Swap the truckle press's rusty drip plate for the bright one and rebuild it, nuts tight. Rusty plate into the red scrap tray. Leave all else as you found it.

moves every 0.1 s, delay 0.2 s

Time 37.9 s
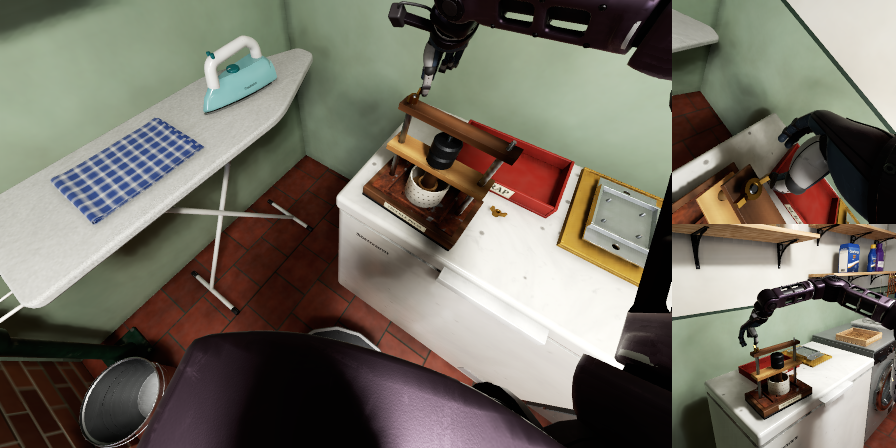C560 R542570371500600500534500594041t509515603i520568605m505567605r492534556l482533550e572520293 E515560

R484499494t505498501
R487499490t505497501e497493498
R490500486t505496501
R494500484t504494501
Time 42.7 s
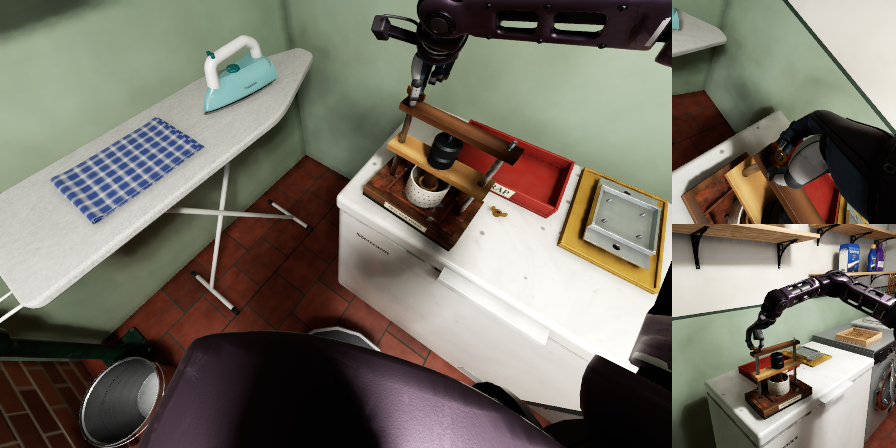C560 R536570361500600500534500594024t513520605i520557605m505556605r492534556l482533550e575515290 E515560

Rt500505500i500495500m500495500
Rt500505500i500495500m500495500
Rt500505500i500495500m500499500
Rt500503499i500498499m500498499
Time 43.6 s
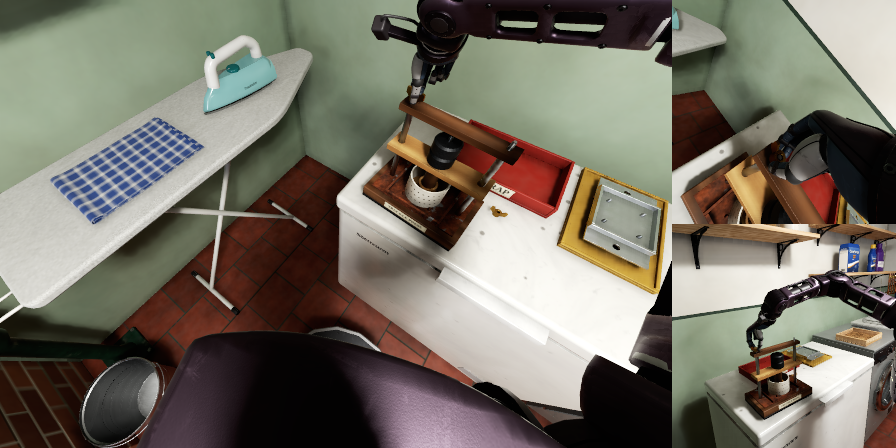C560 R536570361500600500534500594011t513526604i520550606m505550605r492534554l482533548e575515290 E515560

R498499499500462500500r500500498
R499499499500461500500r500500498l500500498
R499498499500474500500t501508499i499496499r500500498e513510495
R499495499500488500500t501509498i499495498r500500498
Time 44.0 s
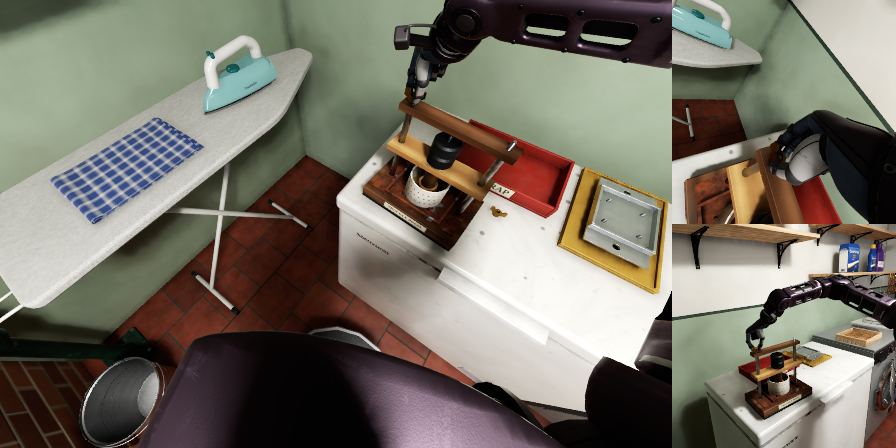C560 R536570361500600500489500599011t512526604i520550605m505549605r492534551l483533546e583521287 E515560

R498490499t501508499l500501499
R498486499t501506498i499496499r500501499
R499483499
R499482499t502507498m500497499
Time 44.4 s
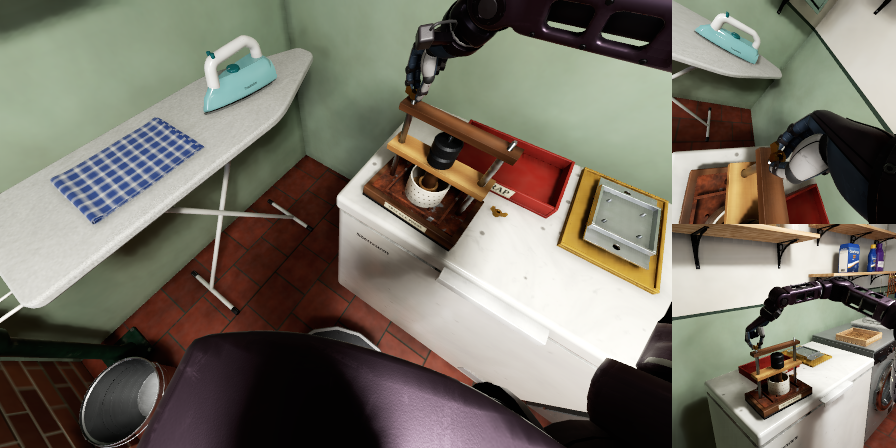C560 R536568361499600500479500598011t512526605i520549605m505549605r492534550l482534545e584521286 E515560

R499487499r499501500
hold
hold
hold
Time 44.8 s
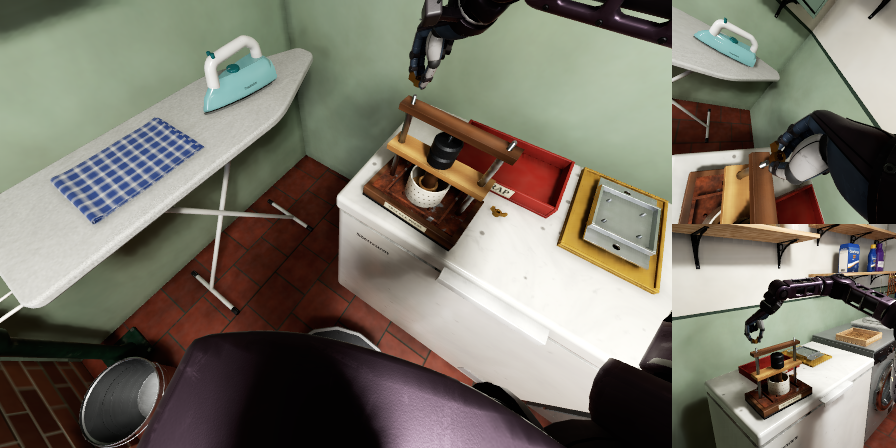C560 R536562361499600500479500598011t513526604i520550606m505549605r492535549l482534545e583519286 E515560

hold
R508493498500503499500
R520487497501506499500
R536486494501510500500e515492483
R547490490500512500500
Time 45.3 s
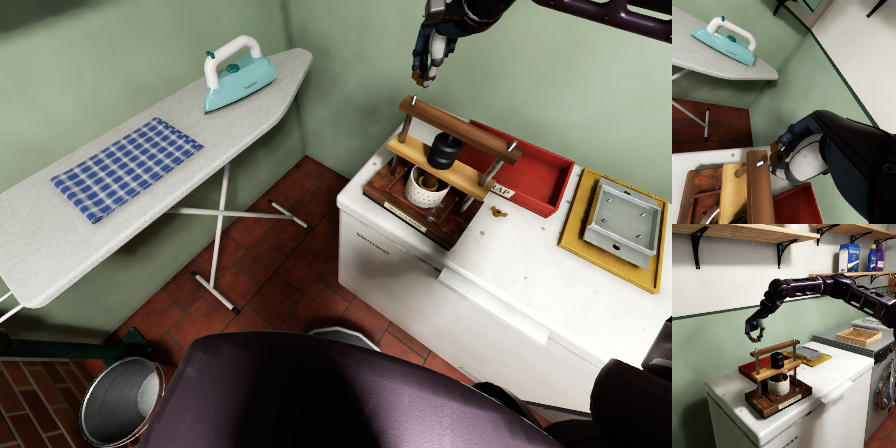C560 R539561361500600500481500598011t513526604i520550606m505549605r491535549l482534545e584518285 E515560

R554497487500513500500
R555504485500513500500
R552513483500513500500e526508473
R550519480500513499500e525510472
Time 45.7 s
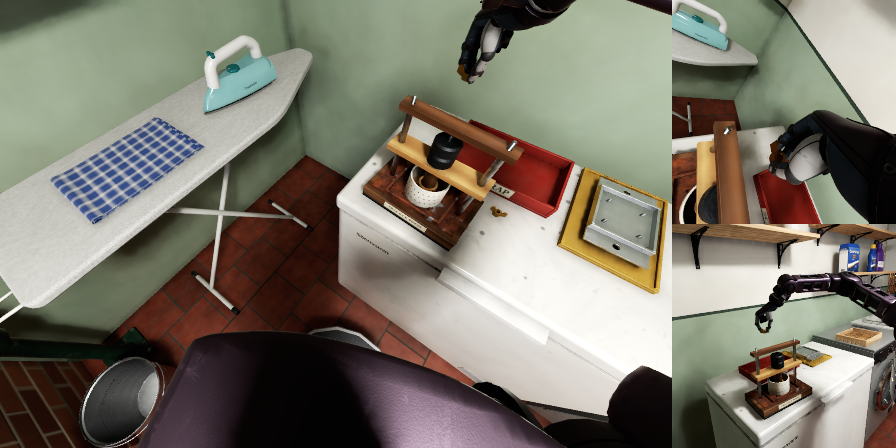C560 R561559357499600501500499600011t513526604i520550606m505549605r491535549l482534545e595518274 E515560

R547525478500512499500e524513472
R544528478500512499500e522515473
R541533477499512500500e520517474
R538536477499512500500e518519475
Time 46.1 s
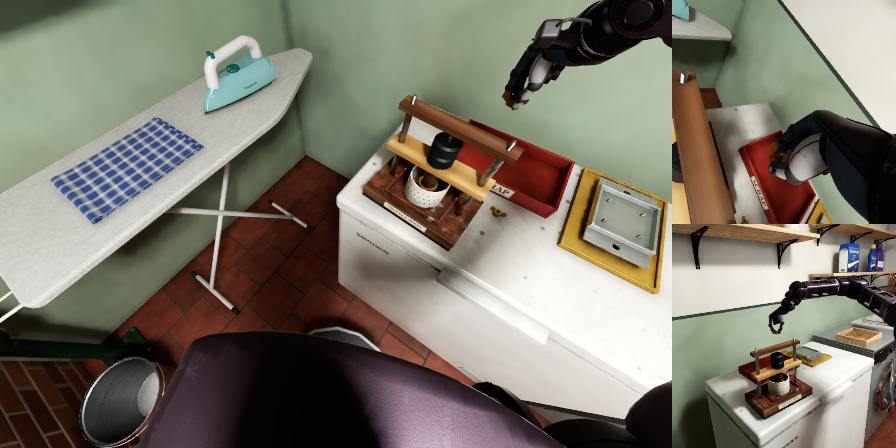C560 R579567350500600501515499599011t513526604i520550606m505549605r491535549l482534545e602521266 E515560

R536538477500511500500e516520476
R535540478500511499500
R533542478500511499500
R532544478500511499500
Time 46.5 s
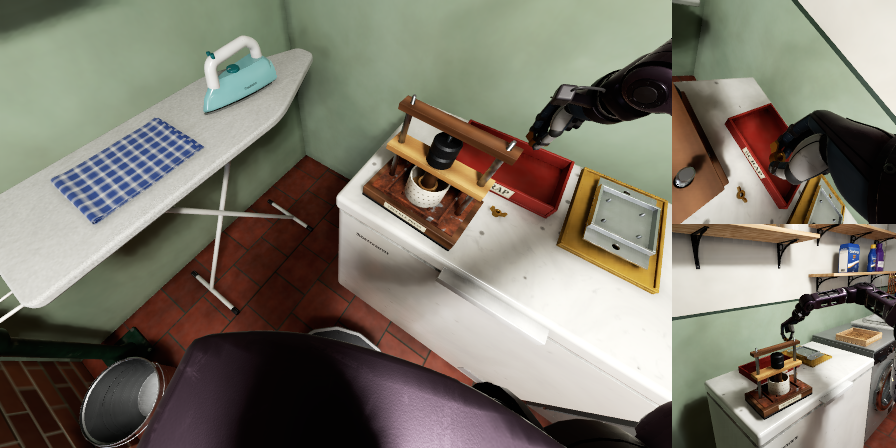C560 R594582341500600500531500595011t513526604i520550606m505549605r491535549l482534545e609529256 E515560

R530545479500510500500
R528546480500510500500
R526548482500510500500e504518491
R524550484500509499500e503520494
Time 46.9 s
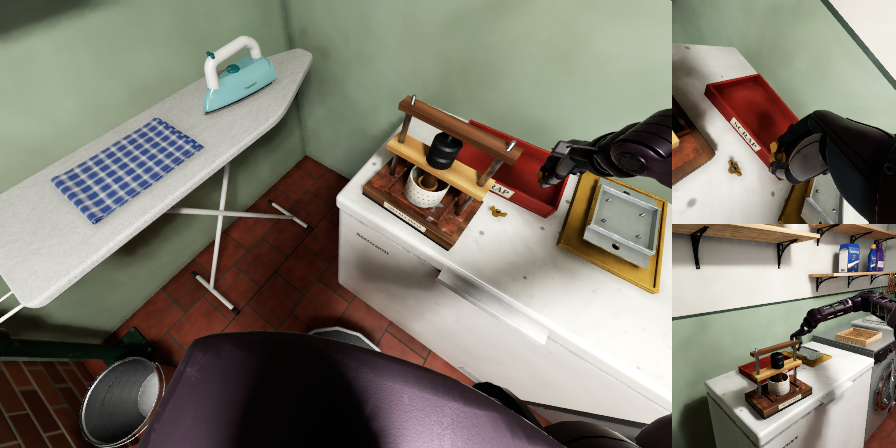C560 R607600333500600500544500590011t513526604i520550606m505549605r491535549l482534545e614538249 E515560

R519551487500509499500e502523500
R514551490500509500500t500508498i499494498r500500499
R507543494500506500500t500509498r500501499l500501499
R502533498m500496499r500501498
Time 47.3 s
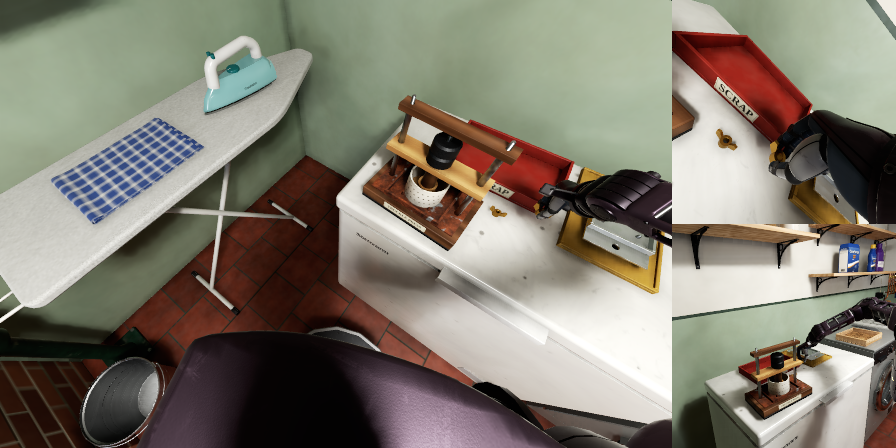C560 R617620327500600500556500583011t513526604i520550606m505549605r491535549l482534545e615546246 E515560

R499522499
R499514500501501500500t501506499i499496499m500497499
R499506499t501502499i500499499m500499499r500500501
Rt500499500i500501500m500501500
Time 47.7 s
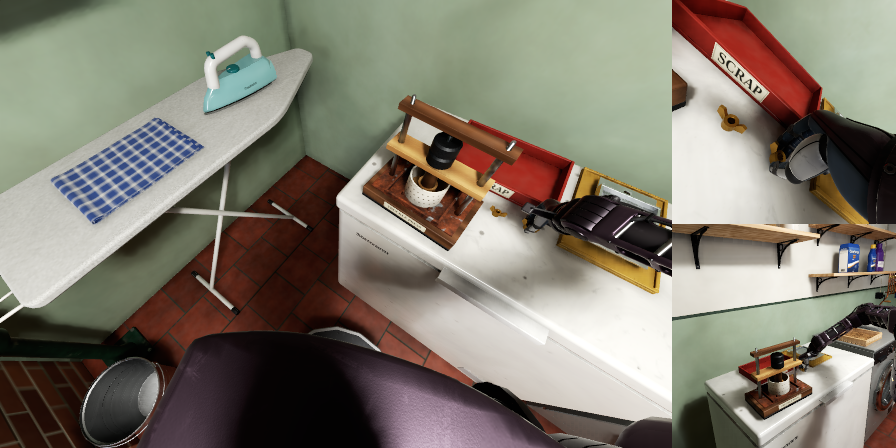C560 R618633326500600500559500581010t512526605i520549605m505549606r491536548l482535544e614553250 E515560

Rt500497500i500504500m500504500
R499500500t500495500i500505500m500505500
Rt500486499i500516499m500516499r500500502l500499501
Rt501485500i500512500m500513500r500500503l501498503
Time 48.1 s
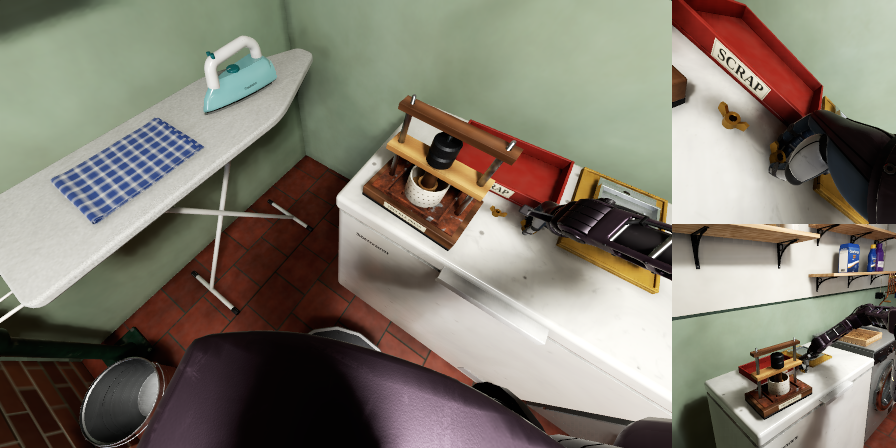C560 R618634326500600501560499580015t512524605i520552605m505552606r491536549l482535544e614554250 E515560

Rt501486499m500509500r500498505l500499503
Rt501491499m500502500l501498503
Rt500500499r500500502l501499502
Rt500505501r500500502l501499502
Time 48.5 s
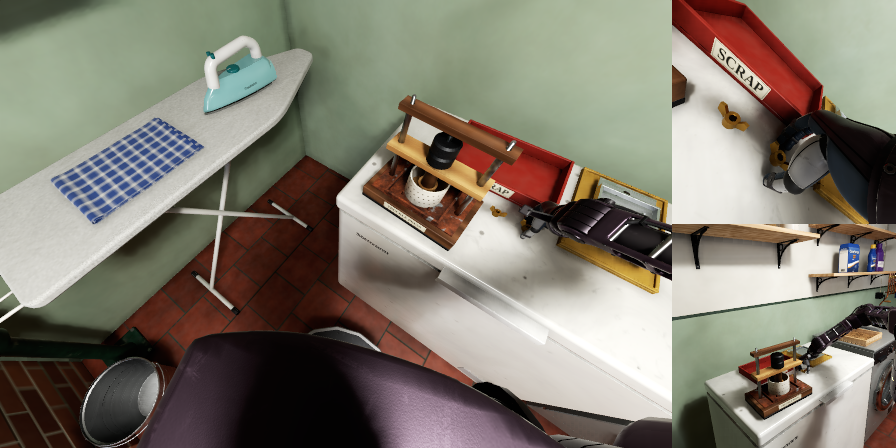C560 R618634326500600501560499580042t513510604i520564605m505564605r492535553l482533546e614554250 E515560

Rt500506501
Rt500505501l500500501
Rt500501500i500499500l500501502
Rt500505499i499497499m500497499r500500499l500501501
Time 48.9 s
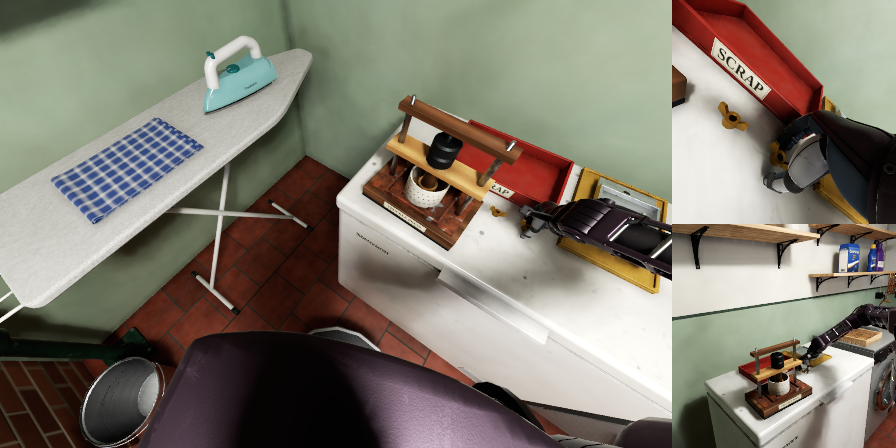C560 R618634326500600501560499580039t513512604i520564605m505564605r492534555l483532549e614554250 E515560

Rt500502500i500499500m501500500r500500501
Ri500501500m500501500
R499497500r500500501
R499489500t500499500i500501500m500501500
R499478500t500495500i500505500m500504500
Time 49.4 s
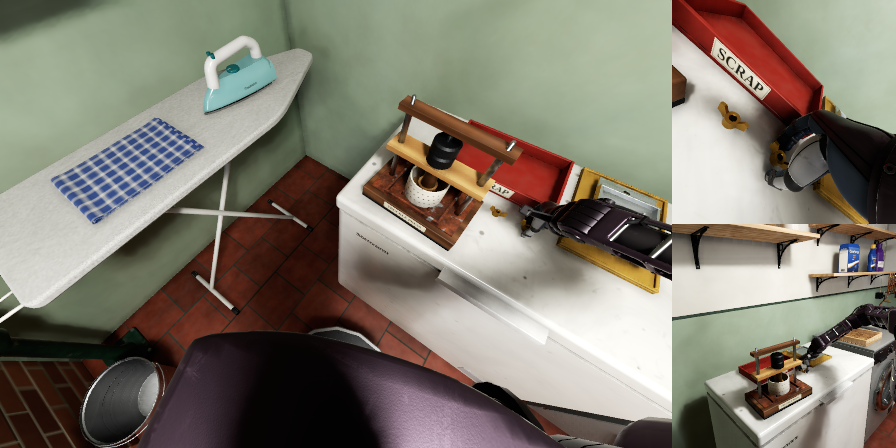C560 R618634326500600501560499580035t513515604i520563605m506563605r492534556l482533550e614554250 E515560

R498467500i500504500m500504500
R496460500
R493452503500501500500
R488447505e500478496
